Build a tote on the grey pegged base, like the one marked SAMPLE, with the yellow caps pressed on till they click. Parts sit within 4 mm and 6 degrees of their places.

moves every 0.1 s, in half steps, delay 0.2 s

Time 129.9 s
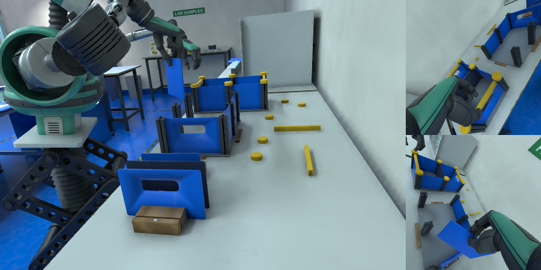C521 R476523481506600498593495536000t515539625i524553626m506553626r490542556l478541551e459498390 L487545607500600499420501560026t515474624i523433626m506433625r490460566l479461559e388508612

R499498646497556498500e499376693
R498502639497556501500e462384685
R498510627497552501500e448420672
R502528594500538500500e464472630
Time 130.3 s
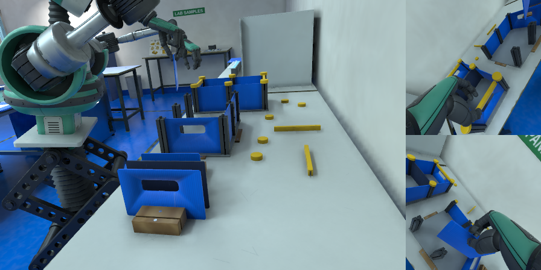C521 R476523510505600492600495497000t515539625i524553626m506553626r490543556l478541551e462476430 L487545607500600499420501560026t515474624i523433626m506433625r490460566l479461559e388508612

R502546559500522500500e493516582
R503552525502510501500e511532539
R503540507
R500522500
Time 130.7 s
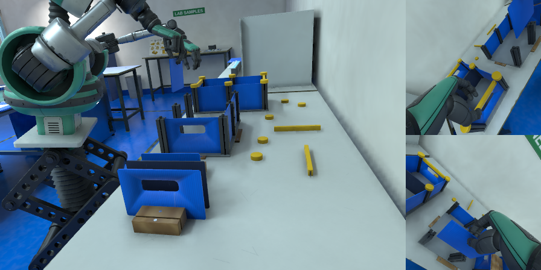C521 R476531525504599490597494478000t515539625i524553626m506553626r490543556l478541551e458475450 L487545607501600498420501560026t515474624i523433626m506433625r490460566l479461559e388508612

hold
hold
hold
hold
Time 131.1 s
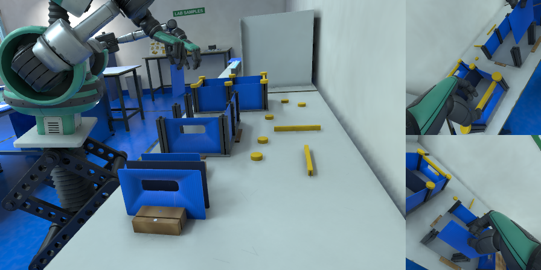C521 R476534525504599491597494478000t515539625i524553626m506553626r490543556l478541551e459477450 L487545607501600498420501560026t515474624i523433626m506433625r490460566l479461559e388508612

R504504500497498498500
R508506502494496494500
R505506503
hold
hold
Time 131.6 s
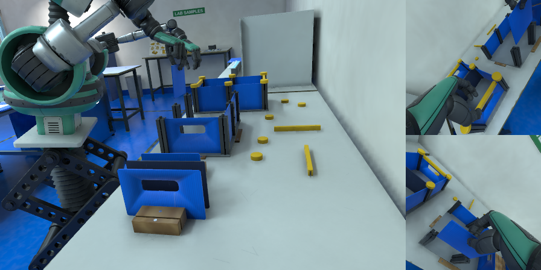C521 R477535525506599488598492480000t515539625i524553626m506553626r490543556l478541551e459477451 L487545607501600499420501560026t515474624i523433626m506433625r490460566l479461559e388508612

hold
Rm499493497l500501500
hold
R500498500498500499500
hold
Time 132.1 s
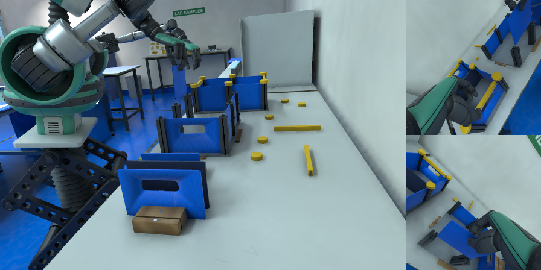C521 R477535525506599488598491480000t515539625i524553626m506552626r490543556l478542551e459477451 L487545607501600498420501560026t515474624i523433626m506433625r490460566l479461559e388508612

hold
R500502500500498500500
R499502502500496500500e508512498
R498504499498496499500e513520498
R498506499e512520500
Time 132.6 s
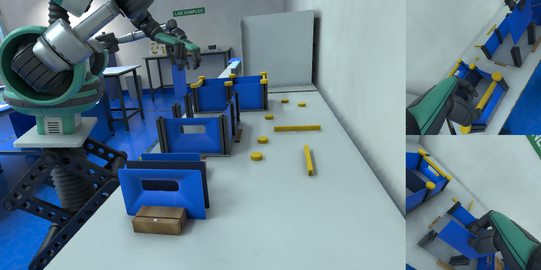C521 R477535525507599488598491481000t515539625i524553626m506552626r490543556l478542551e459477451 L487545607501600498420501560026t515474624i523433626m506433625r490460566l479461559e388508612

R500510500500500500500
R500508500
R500510500
R500510500
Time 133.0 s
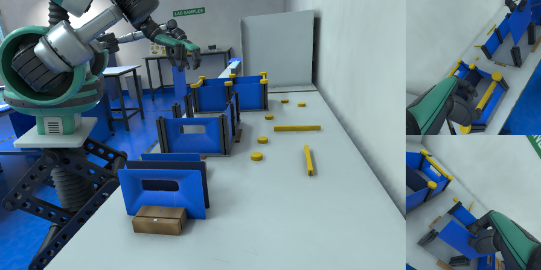C521 R477537525507599487598490482000t515539625i524553626m506552626r490543556l478542551e461480451 L487545607501600498420501560026t515474624i523433626m506433625r490460566l479461559e388508612

R498512499
R500510500
R501506503
R501504505
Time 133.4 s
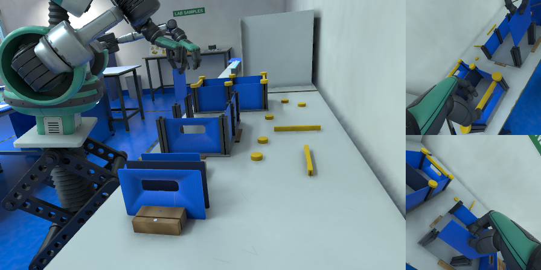C521 R477539525507599487598490482000t515539625i524553626m506552626r490543556l478542551e461481452 L487545607501600498420501560026t515474624i523433626m506433625r490460566l479461559e388508612

R498504499505500499500
R498506492508500498500
R497506486511500497500e504492474
R497508486508500498500e499486478
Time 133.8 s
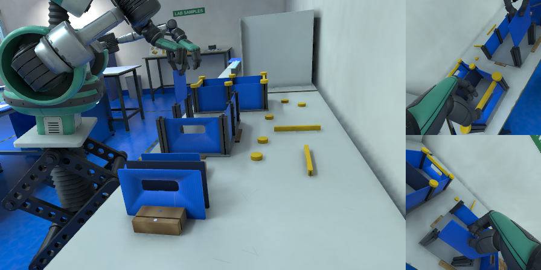C521 R477540526508599489598490482000t515539625i524553626m506552626r490543556l478542551e462482451 L487545607501600498420501560026t515474624i523433626m506433625r490460566l479461559e388508612

R496506491505500499500
hold
hold
hold
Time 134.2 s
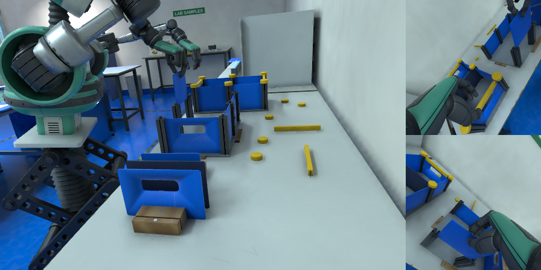C521 R477542524509599494598490482000t515539625i524553626m506552626r490543556l478542551e462480448 L487545607501600498420501560026t515474624i523433626m506433625r490460566l479461559e388508612

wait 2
R500514500
R502530501503500499500
R503548499
R501560498e518538501
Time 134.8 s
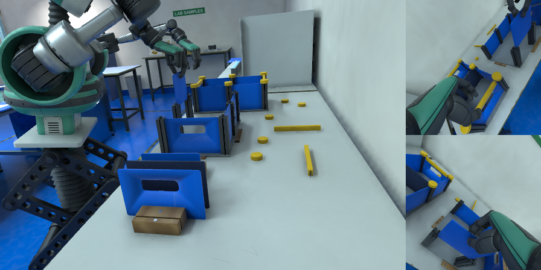C521 R477544524509599494598490482000t515539625i524553626m506552626r490543556l478542551e462482448 L487545607501600498420501560026t515474624i523433626m506433625r490460566l479461559e388508612

R501574498502498501500e526562504
R500578500e527580505
R501574498e525586505
R500564500e519580504
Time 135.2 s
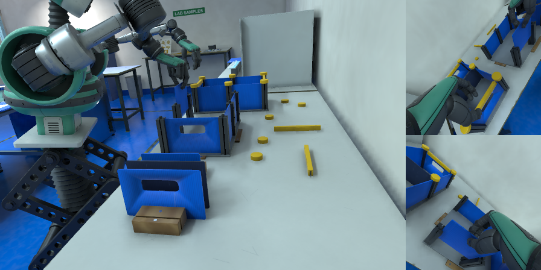C521 R477557524509600496598491482000t515539625i524553626m506552626r490543556l478542551e467493449 L487545607501600498420501560026t515474624i523433626m506433625r490460566l479461559e388509612

R500542500e510554503
R498526499
R498510499
R500504500
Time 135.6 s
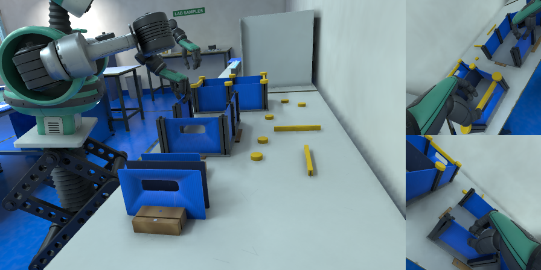C521 R477568524509600496598491482000t515539625i524553626m506552626r490543556l478542551e470504449 L487545607501600498420501560026t515474624i523433626m506433625r490460566l479461559e388508612

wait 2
R500500500t501508498i499496499m500495498
Rt500503499i500499499m500498499
R500498500t500499500i500501500m500501500
R500496500t500499500i500502500
Rt500498500i500502500m500502500
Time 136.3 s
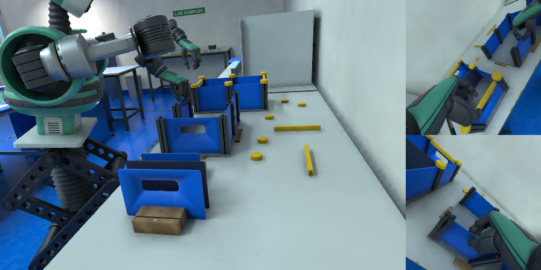C521 R477569524509600496598491482000t515538625i524553626m506552626r490543556l478542551e470504449 L487545607501600498420501560026t515474624i523433626m506433625r490460566l479461559e388508612

Rt500498500i500503500m500503500
Rt500495500i500506500m500507500r500499501l500499501
Rt500494500i500507500m500508500r500499502l500500503
Rt500496499m500506499r500498506l500499504
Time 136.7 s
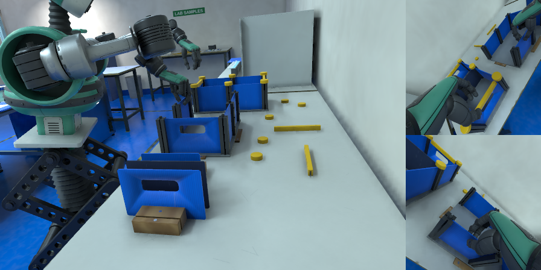C521 R477568524509600496598491482005t515536625i524556626m506555626r490543556l478542551e470504449 L487545607501600498420501560026t515474624i523433626m506433625r490460566l479461559e388508612

Rt500499499r500499504l501498506
Rr500498507l501498503
R498482499l500499502
R499460497i500499500r500499504l500500502
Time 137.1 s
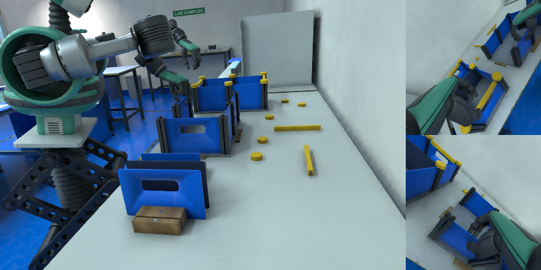C521 R477568524509600496598491482016t515532624i524562626m506562625r490541561l478540556e470504449 L487545607501600498420501560026t515474624i523433626m506433625r490460566l479461559e388508612

R503428490500498500500r500500502
R507406481500494500500t500498501i500501500m501501500e492432467
R519416449500482500500e496426425
R533444415501470498500t500499500l501499501e498450375
